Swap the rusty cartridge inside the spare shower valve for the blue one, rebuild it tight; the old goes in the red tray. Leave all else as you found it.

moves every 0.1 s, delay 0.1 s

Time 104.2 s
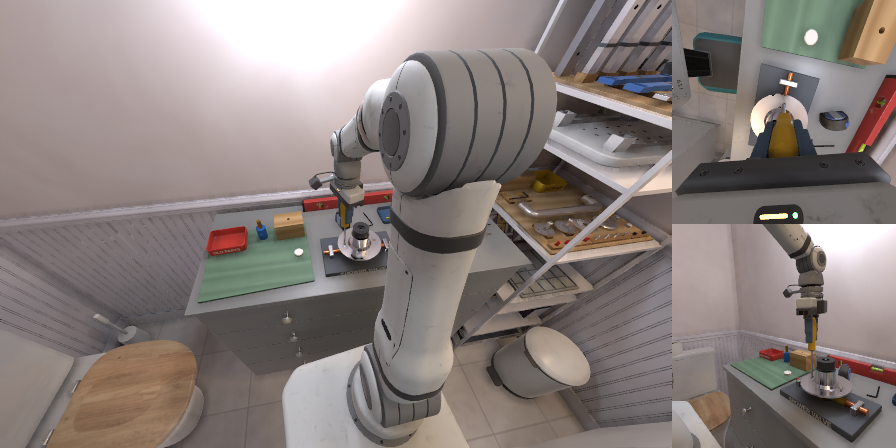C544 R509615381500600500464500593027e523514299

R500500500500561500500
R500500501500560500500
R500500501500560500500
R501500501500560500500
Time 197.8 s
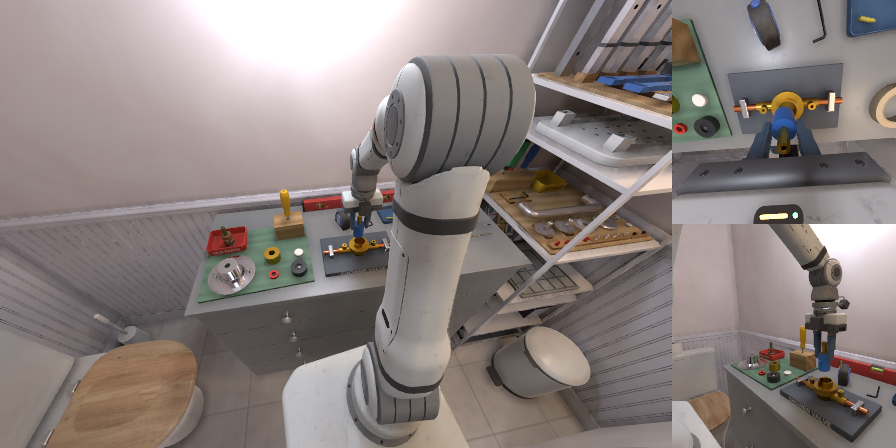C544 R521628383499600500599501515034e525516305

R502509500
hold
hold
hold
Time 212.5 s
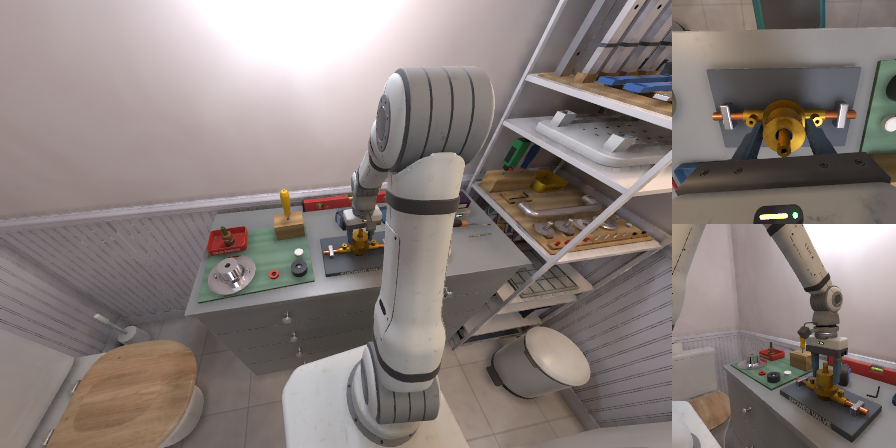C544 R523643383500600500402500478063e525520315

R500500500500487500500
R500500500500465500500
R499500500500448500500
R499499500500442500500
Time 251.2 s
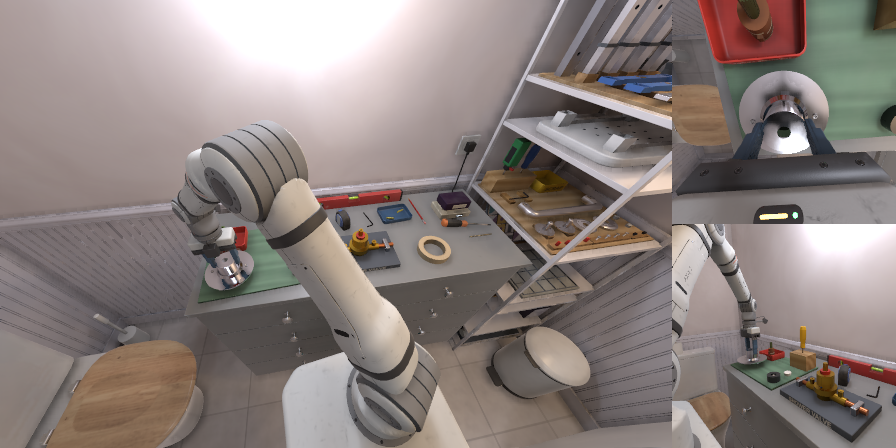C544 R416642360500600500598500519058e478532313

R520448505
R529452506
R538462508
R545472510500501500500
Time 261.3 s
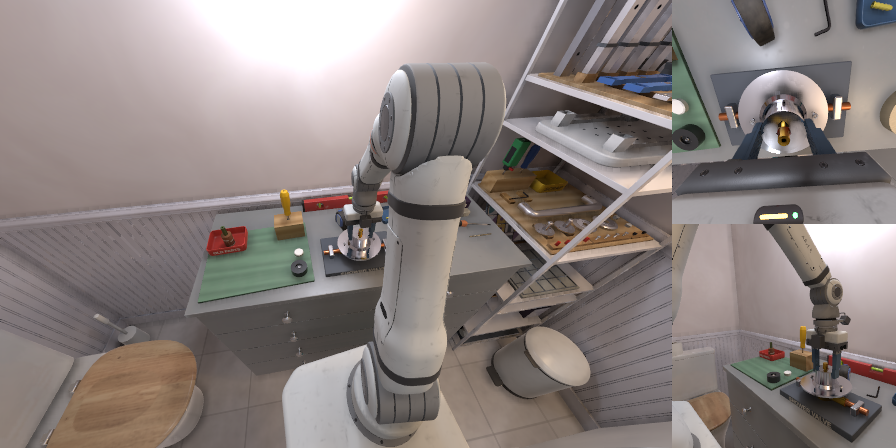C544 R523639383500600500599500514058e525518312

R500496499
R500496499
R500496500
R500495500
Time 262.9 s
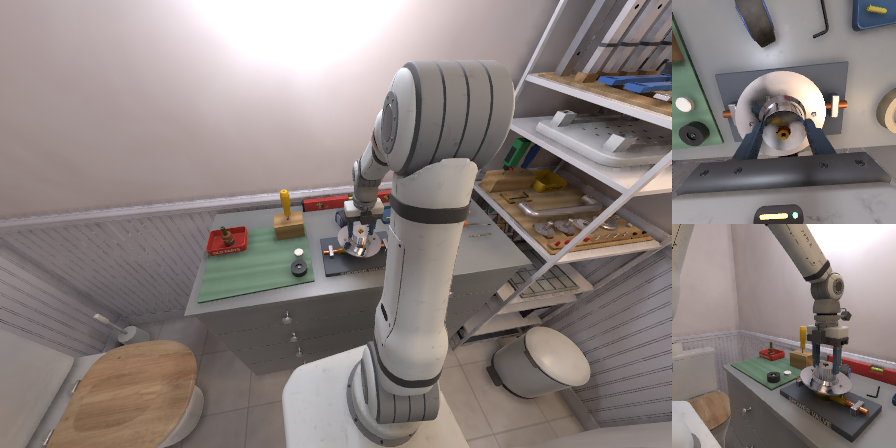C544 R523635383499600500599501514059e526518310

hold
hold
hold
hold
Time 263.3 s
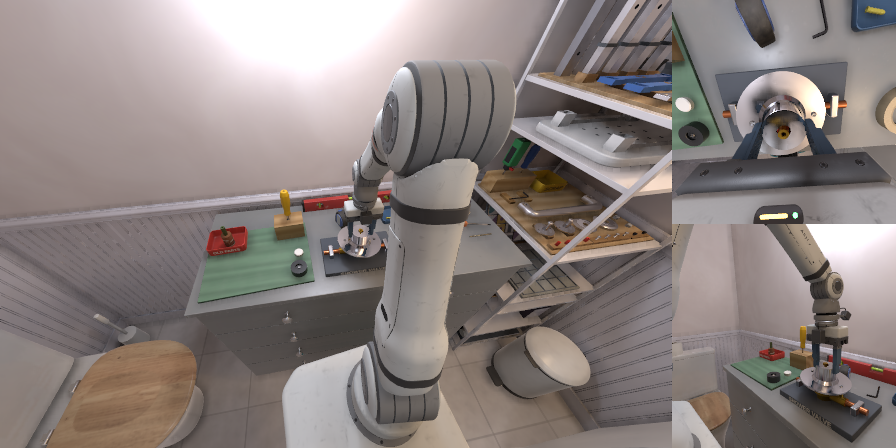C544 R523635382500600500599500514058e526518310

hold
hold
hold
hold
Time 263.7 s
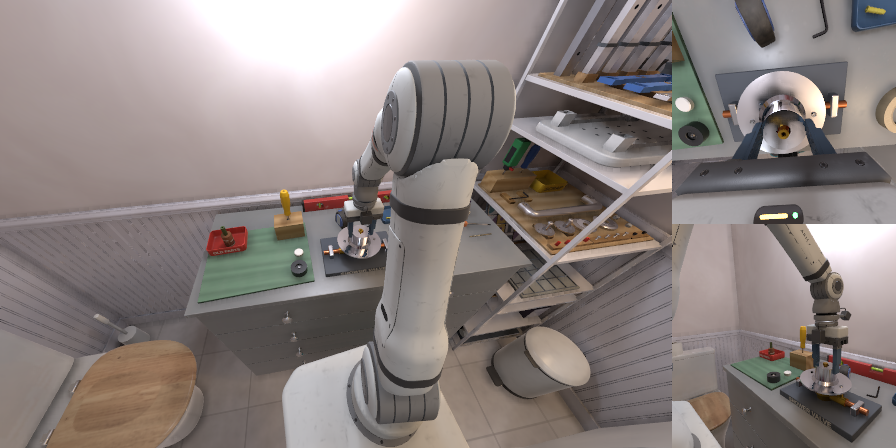C544 R523635382500600500599500514058e526518310

hold
hold
hold
hold
hold
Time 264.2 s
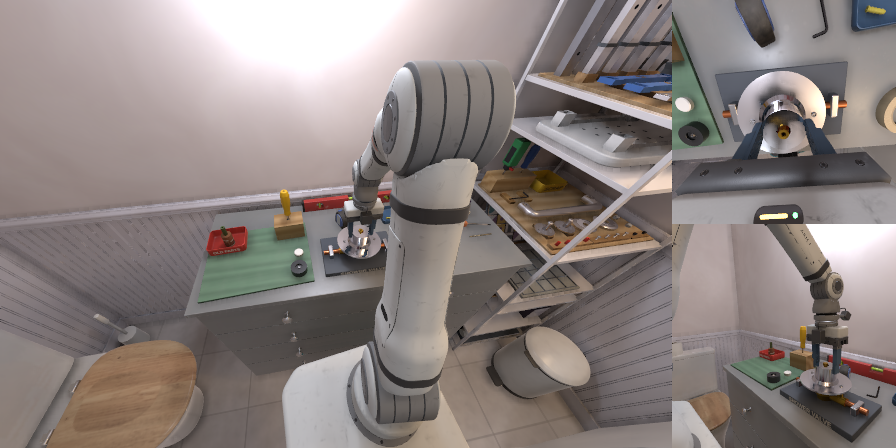C544 R523635382500600500599500514058e526518310

hold
hold
hold
hold
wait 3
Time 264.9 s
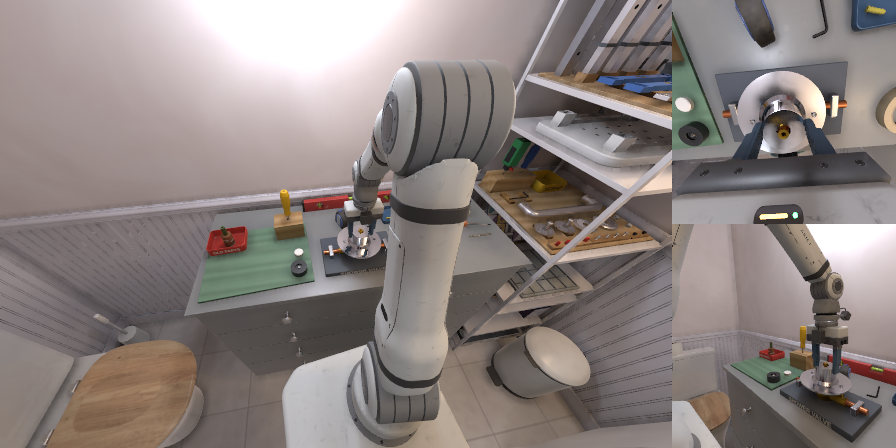C544 R523635382500600500599500514058e526518310

hold
hold
hold
hold
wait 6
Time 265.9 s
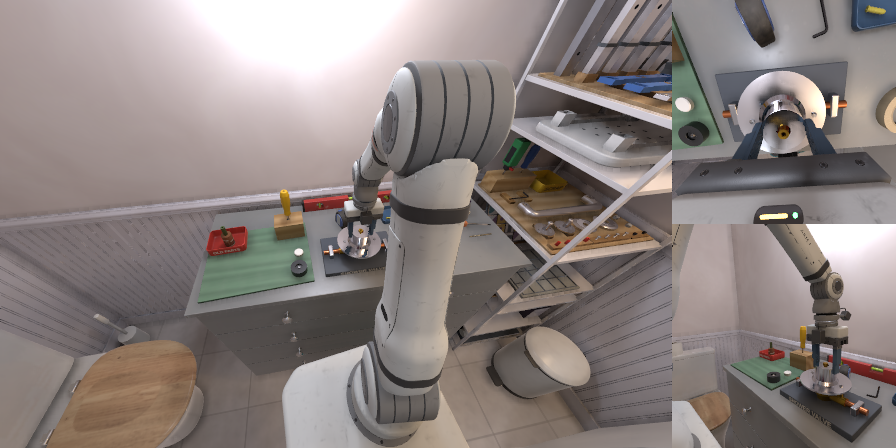C544 R523635382500600500599500514058e526518310

hold
hold
hold
hold
hold
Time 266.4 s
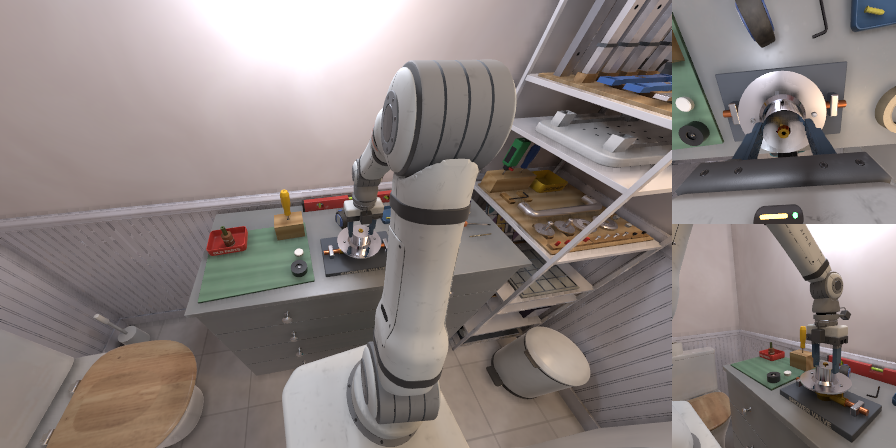C544 R523635382500600500599500514058e526517310

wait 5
R500500500
hold
R500501500
hold
R500501499
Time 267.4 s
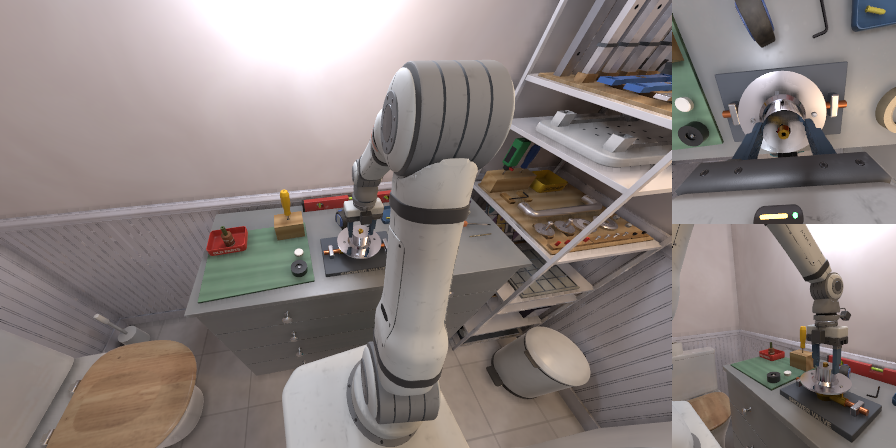C544 R523635383500600500599500514058e525518310

hold
R500500500
R500500500500500499500
hold
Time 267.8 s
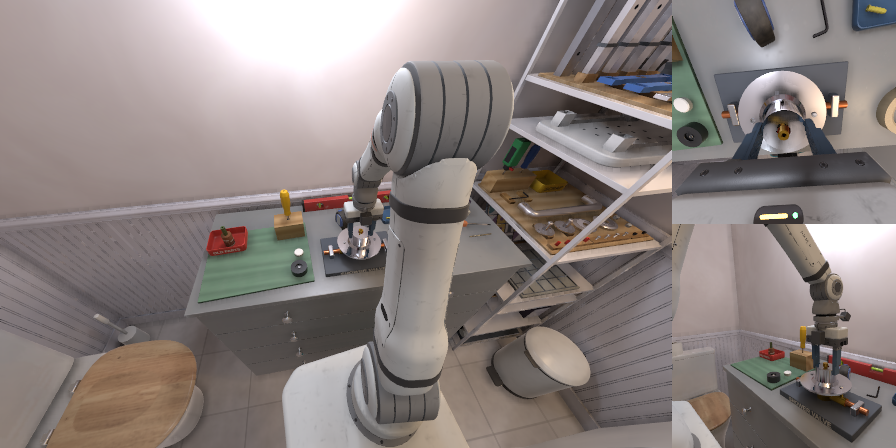C544 R523636382500600500599500514058e525518310

R500500500501500498500
R501500500501500498500
R500500499
hold
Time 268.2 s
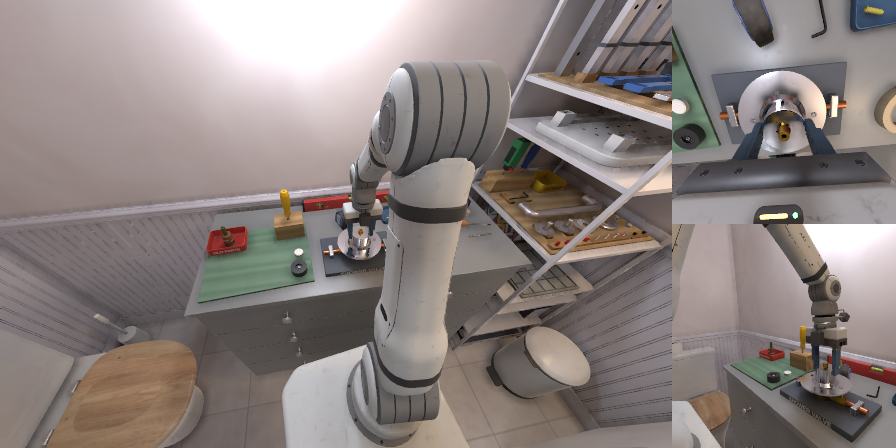C544 R523636383503600501599497514058e525518311

R500499500
hold
hold
hold
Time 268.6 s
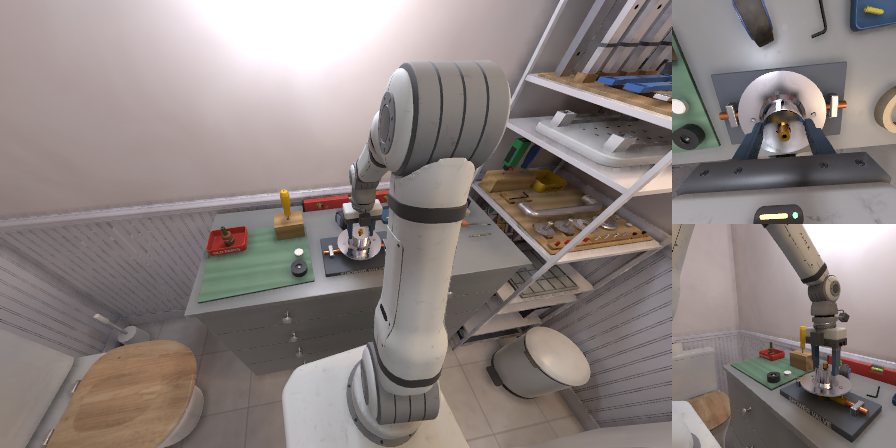C544 R523637382503600501599497514058e525518311

R500500500
hold
R500500500
R500500500501500499500
R500501500
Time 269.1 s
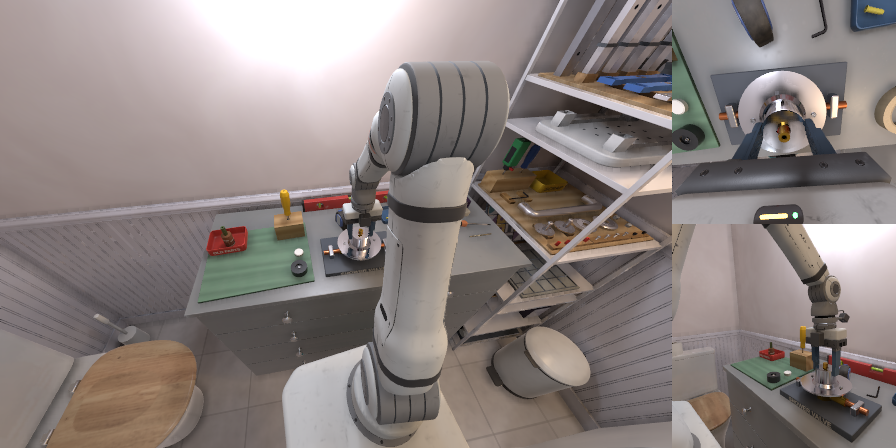C544 R523637383503600501599497514058e525518311

R500501500
R500501500
R500502500
hold
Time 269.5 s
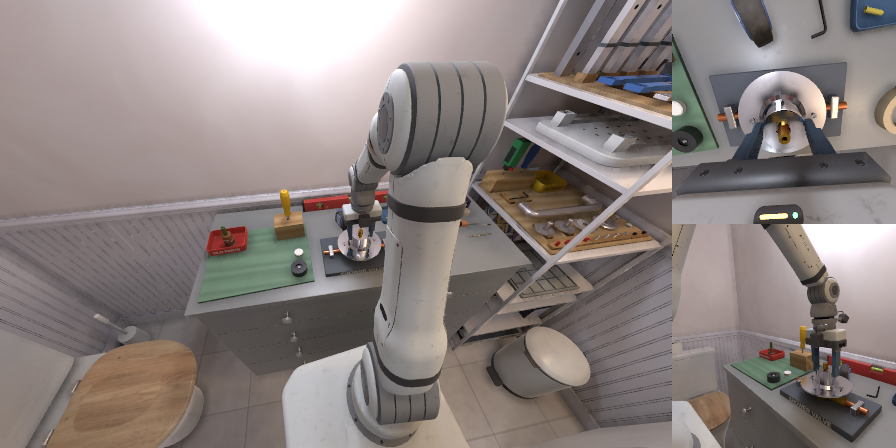C544 R523638383503600502599496514058e525518311

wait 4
R500499500
hold
hold
hold
R500500500500500500514
hold
hold
hold
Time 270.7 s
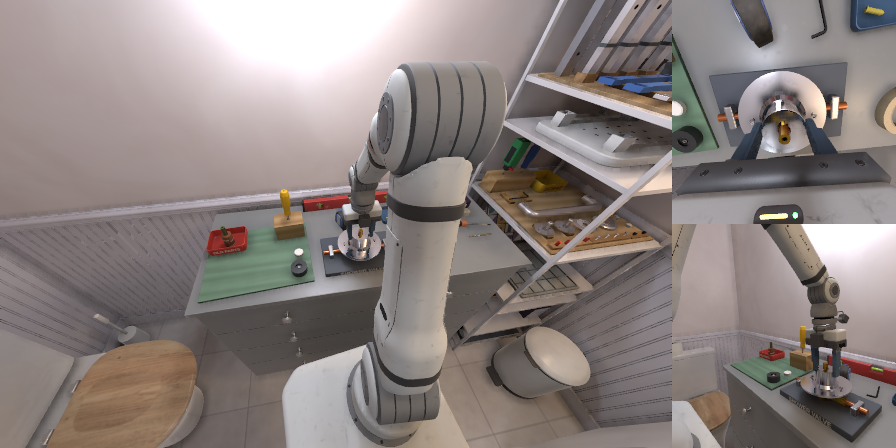C544 R523638383503600502599496514065e525518311

hold
hold
R500496500
R500488499
R500479499
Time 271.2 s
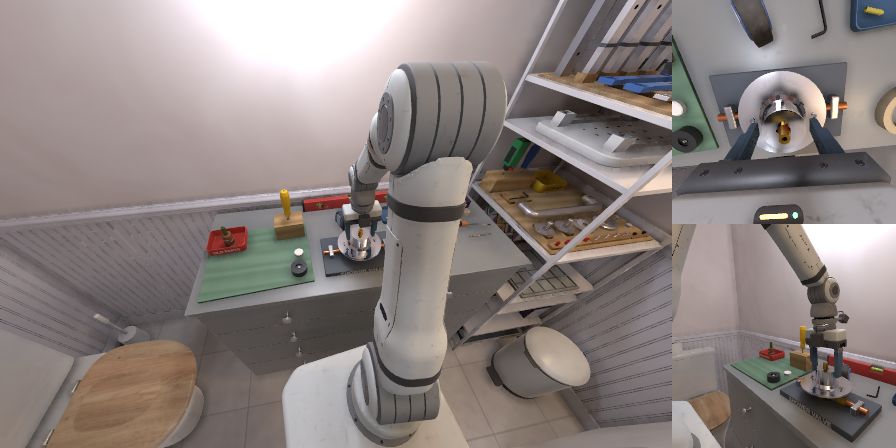C544 R523637383503600502599496514072e525518311

R498470498499500501500
R490470496
R475477491500499501500
R460487485500499501500
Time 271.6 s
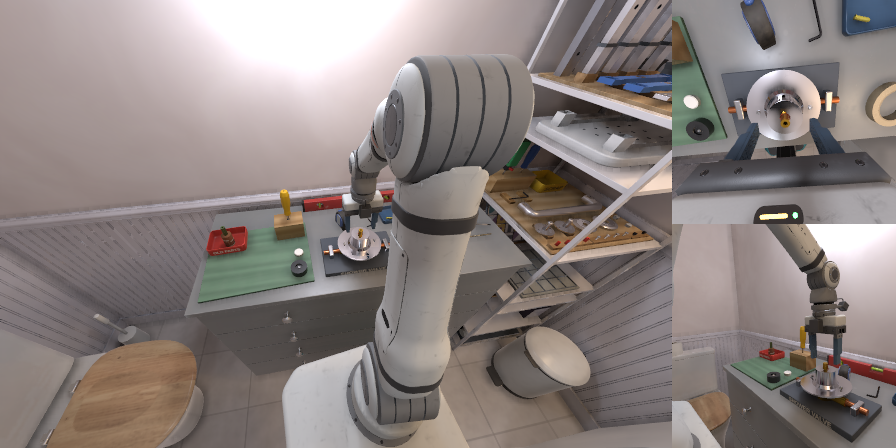C544 R521627382503600501599497514072e525516304

R451496481499499501500
R448502481499498501500
R447507480499498501500
R448510480499498502500
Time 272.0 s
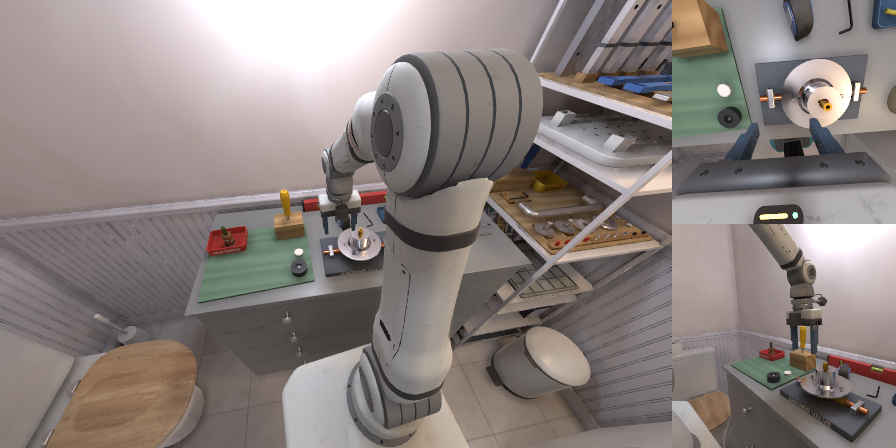C544 R502624375502600501599498516072e521515299

R449515480500498502500
R453522482500498501500
R458530484
R467536488
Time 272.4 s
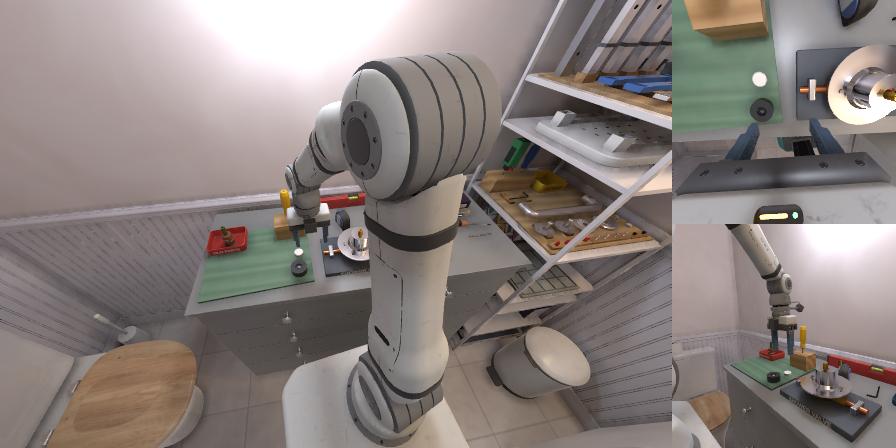C544 R481630368501600501598499519072e515515300

R480534492
R491528496500499501500
R497518499
R499510500
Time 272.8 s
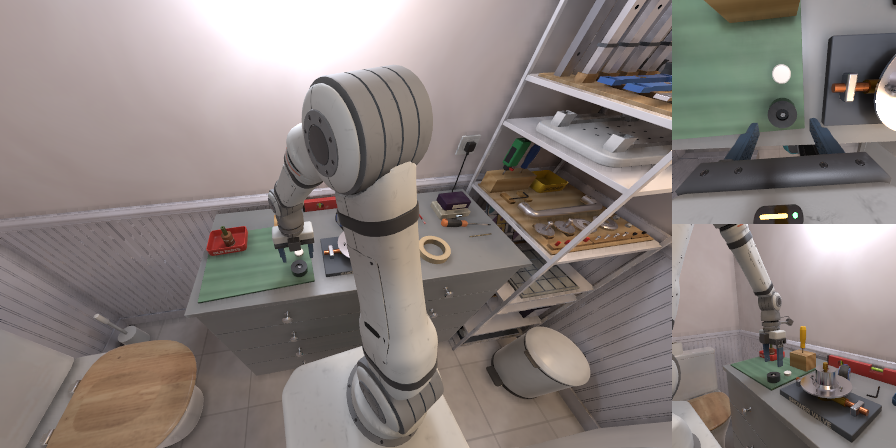C544 R471643364500600500598500520072e507519308

R500504500
R500501499
hold
R500500500
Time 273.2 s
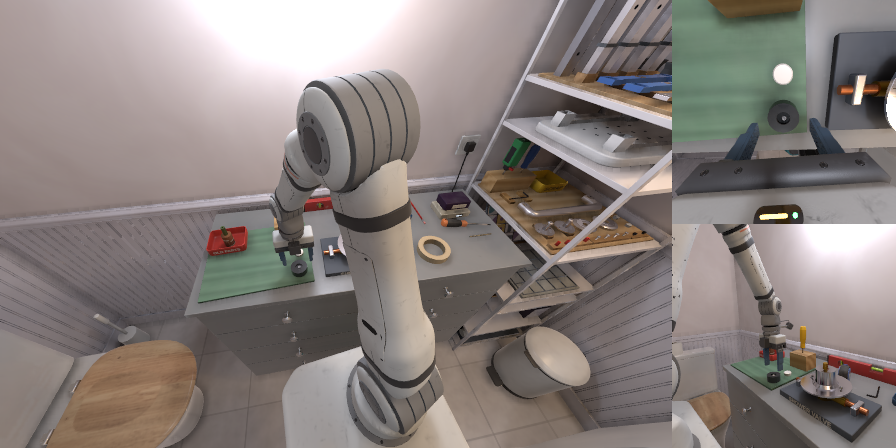C544 R471646364500600500598500520072e506520309

hold
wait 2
R500510500500500500493
R500520500
R500525500
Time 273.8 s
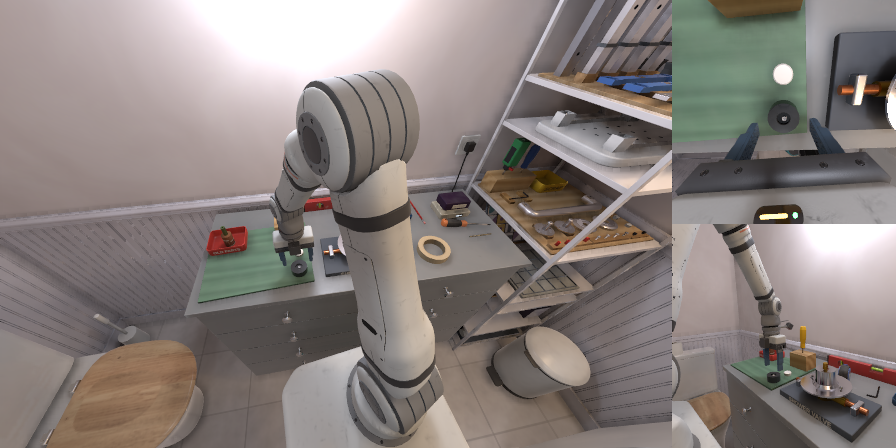C544 R471647364500600500598500520072e505520310

R500524500
R500518499
R500512499
hold
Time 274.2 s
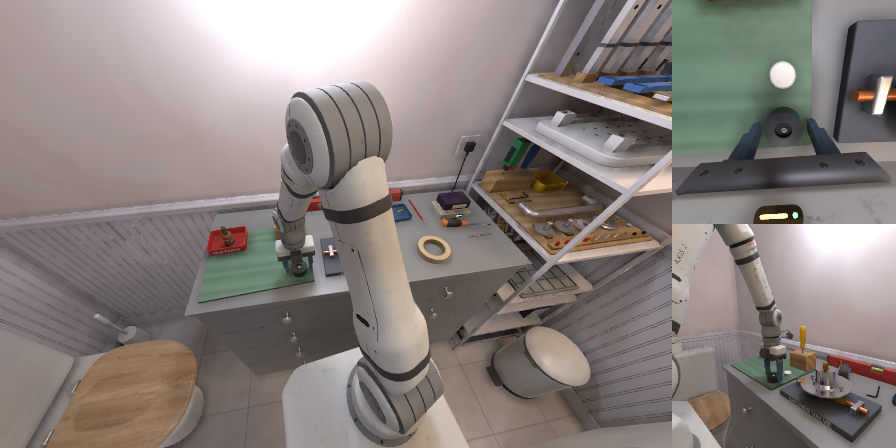C544 R471657364500600500598500520065e501524316

R500501500
hold
R500500500
hold
hold
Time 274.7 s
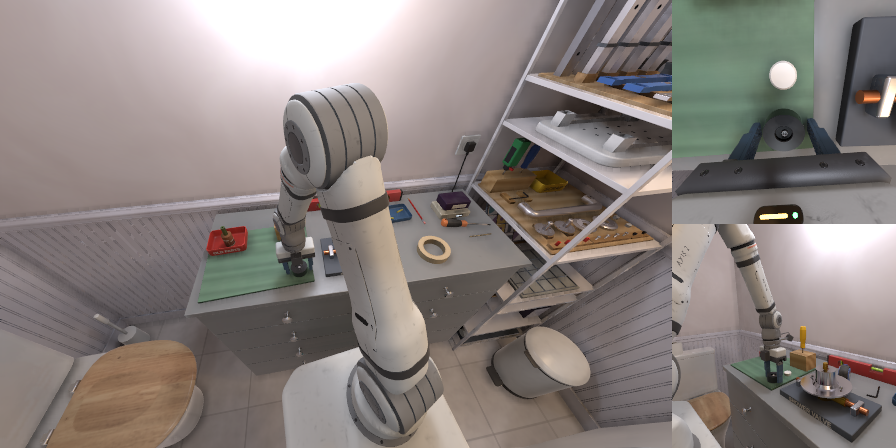C544 R471658364500600500598500520065e501524317

R500500500500500500460
R500500500500500500460
R500500500500500500460
R500499500500500500460
R500499500500500500490
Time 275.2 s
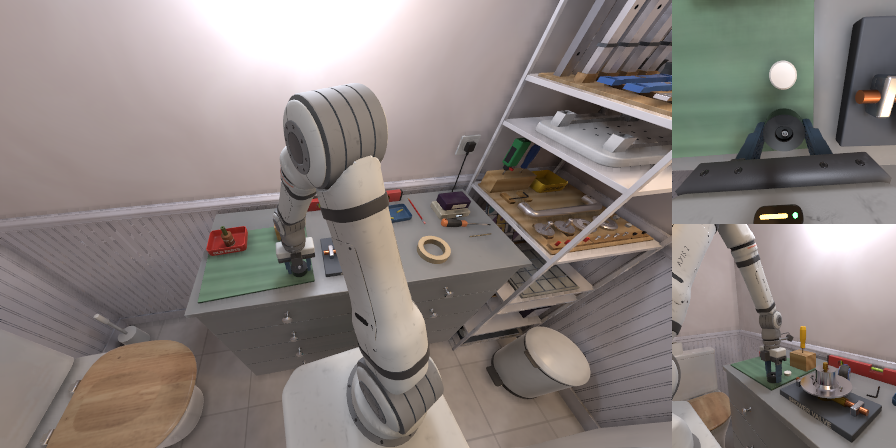C544 R471658364500600500598500520052e500524317

R500500500500500500490
R500495500500500500490
R500486500
R502473500
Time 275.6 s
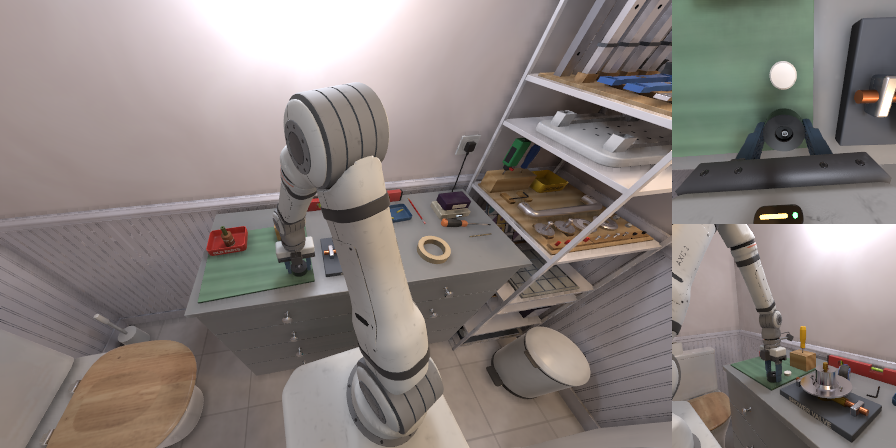C544 R471657364500600500598500520052e501524317

R504461501
R510453504
R517452507
R526457510500501500500
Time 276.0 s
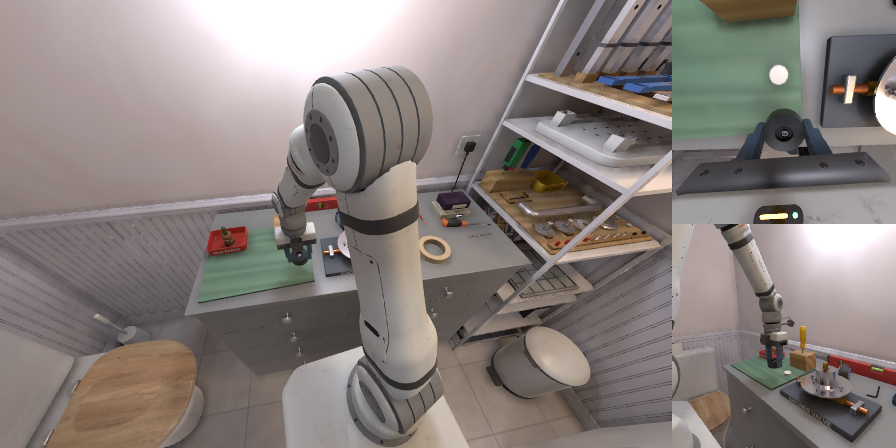C544 R474640365500600500598500520052e508519308

R534464513
R541472516500502499500
R545481517499502499500
R548489518499502499500
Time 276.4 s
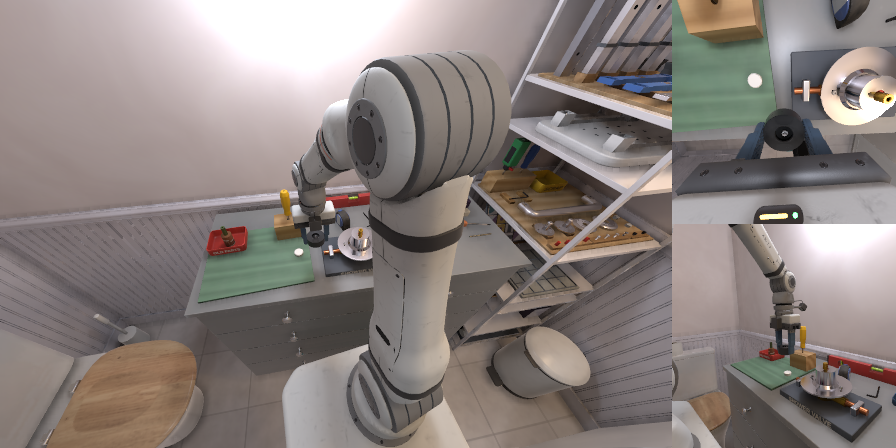C544 R489626370500600500598500518052e517515299

R549494519500502500500
R549497519501502500500
R548499518501502499500
R543501516
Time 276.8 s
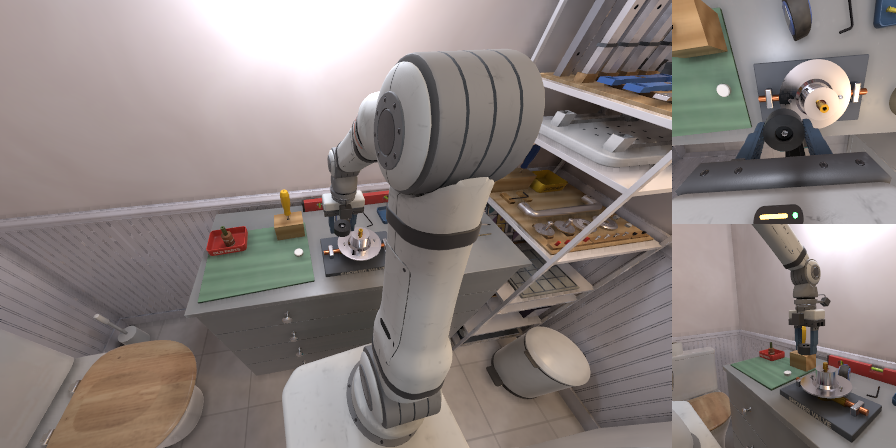C544 R509624378499600500599501515052e522515300

R533504513
R522505509
R512506505
R505505502500500500500
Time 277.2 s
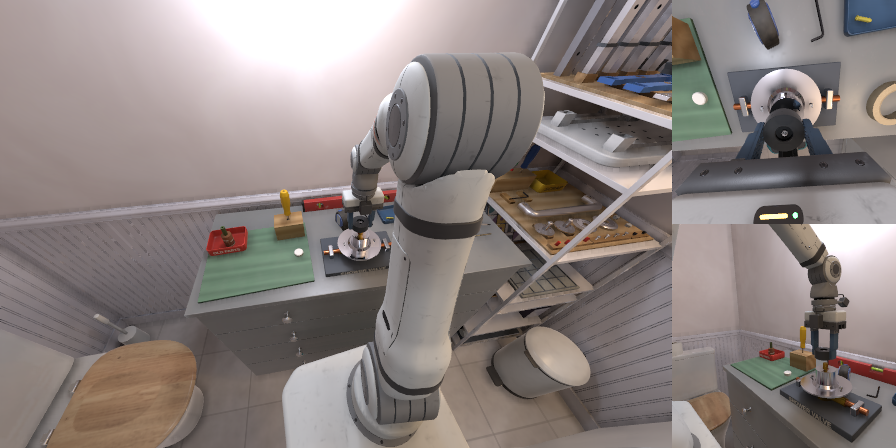C544 R522625382500600500599500515052e525516303

hold
hold
hold
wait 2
R500503500
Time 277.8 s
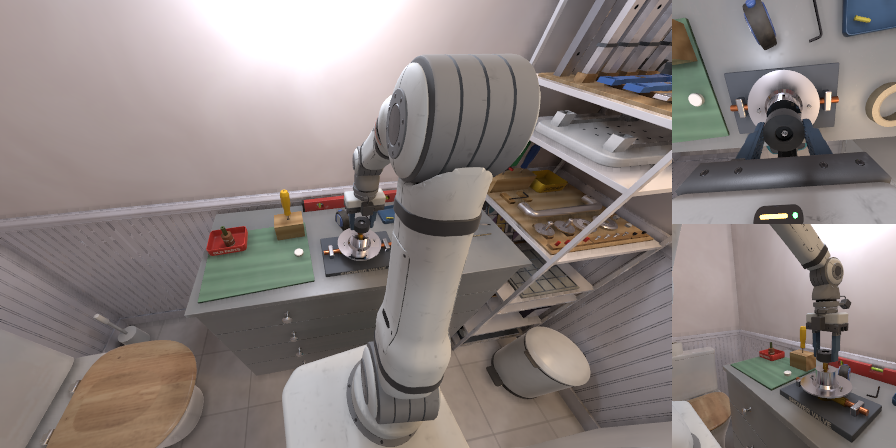C544 R523626382500600500599500515052e526516305

R500506500
R500507500
R500505500
R500504500
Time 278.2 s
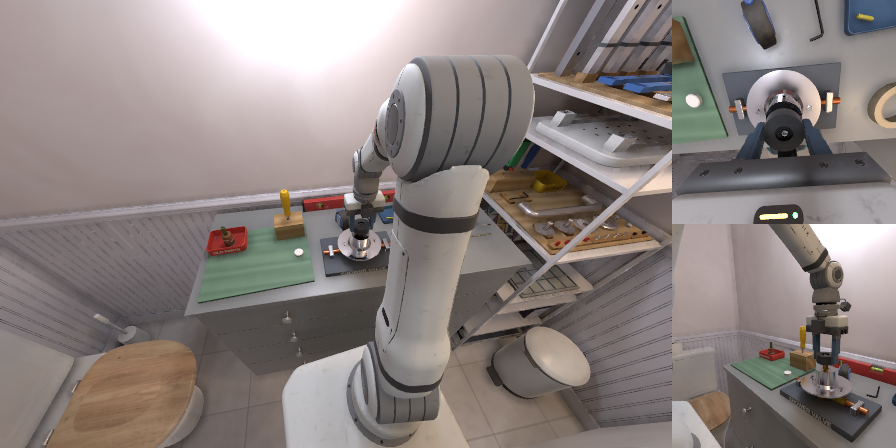C544 R523628382500600500599500515052e526516306

R500503500
R500502500
R500501500
R500502500
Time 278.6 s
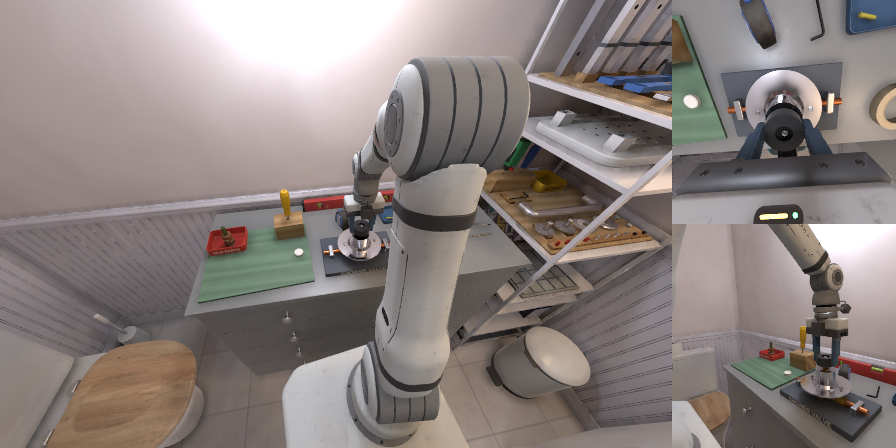C544 R523630382500600500599500515052e526516307

R500503500
R500504500
R500504500
R500505500
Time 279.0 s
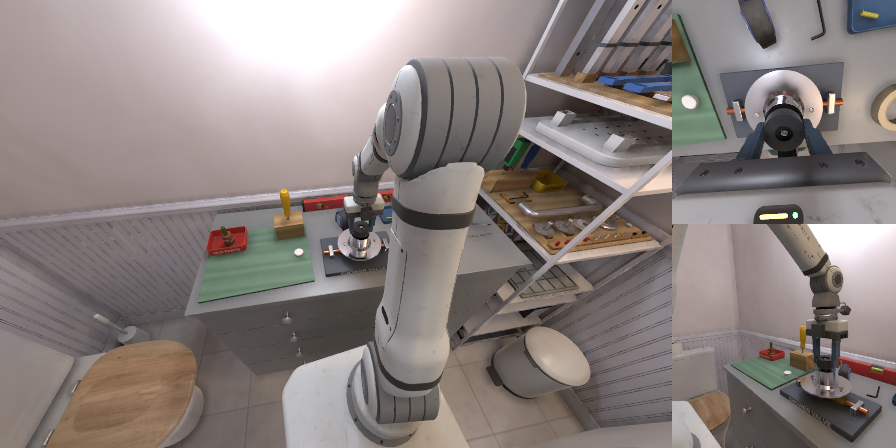C544 R523631382500600500599500515052e526517308

R499506500
R499507500
hold
hold
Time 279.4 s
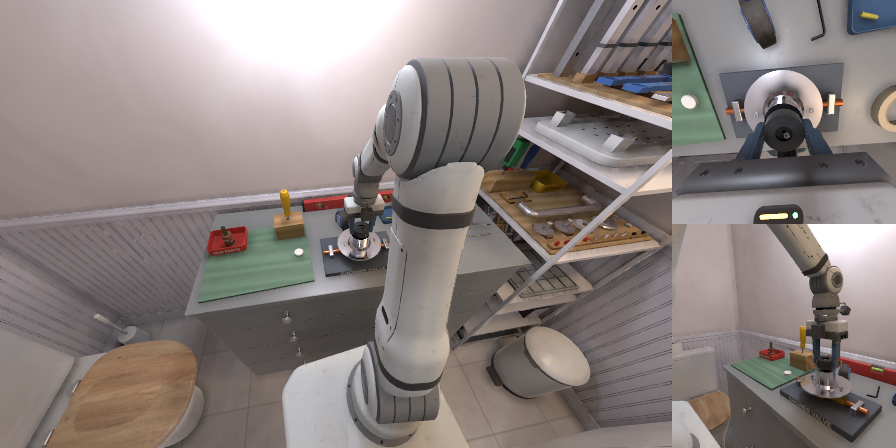C544 R523631383500600501599500515052e526517308

R499504500
R499501500
R500499500
R500497500
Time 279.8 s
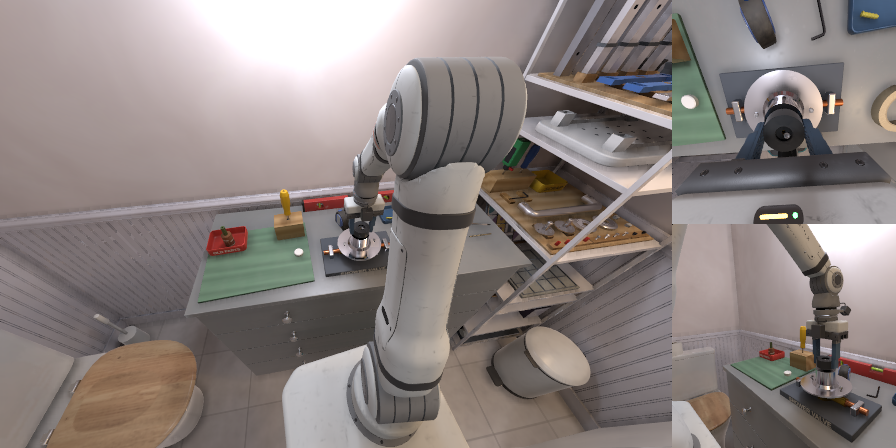C544 R523631382499600501599500515052e526517307

R500496500
R500495500
R499494500
R499493500
R500492500
R500491500
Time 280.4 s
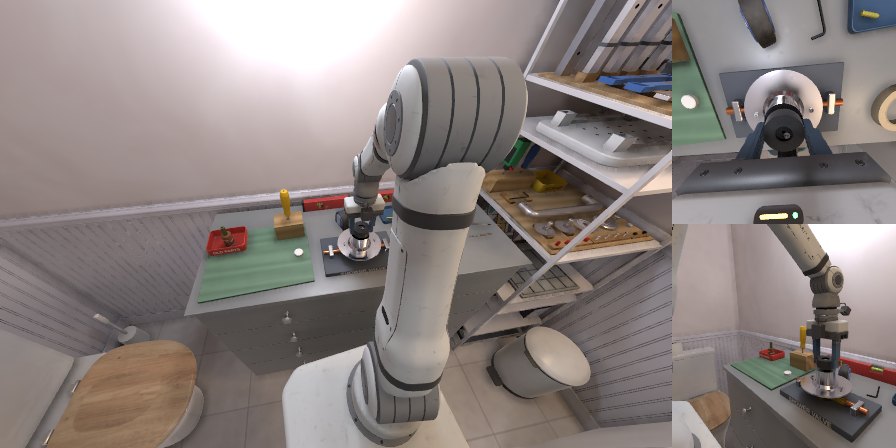C544 R523631382500600500599500515052e526517307

hold
hold
hold
R499491500
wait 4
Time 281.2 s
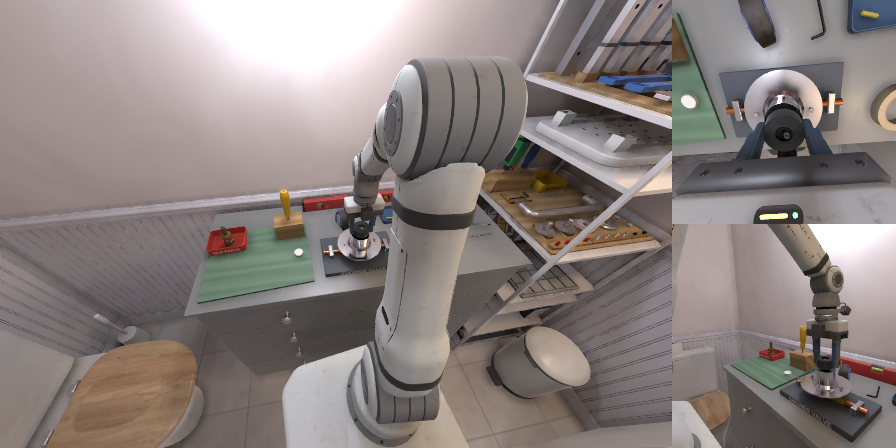C544 R523631382500600500599500515052e526517307

hold
hold
hold
hold
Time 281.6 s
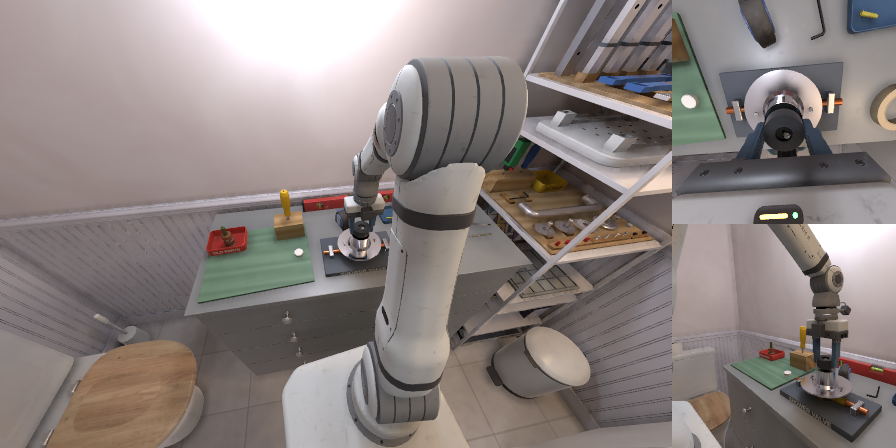C544 R523631382500600500599500515052e526517307

R500492500
hold
hold
R500492500
hold
